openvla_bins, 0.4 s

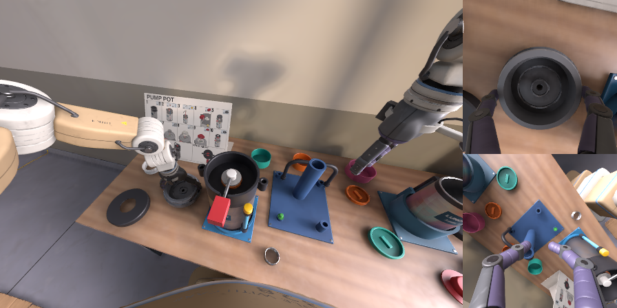R 291 25 339, -1 68 73, -87 36 -34, 28, tips 0 -23 146, 0 22 147. L -204 135 632, 0 58 82, 100 0 0, 126, tips 0 75 145, 0 -75 145. Base. Camera 593, 0 -68 -73

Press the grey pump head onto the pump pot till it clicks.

128 128 128 128 128 128 57 128 128 128 128 128 128 128 128 128 128 128 128 234 128 101 132 128 162 125 128 128 128
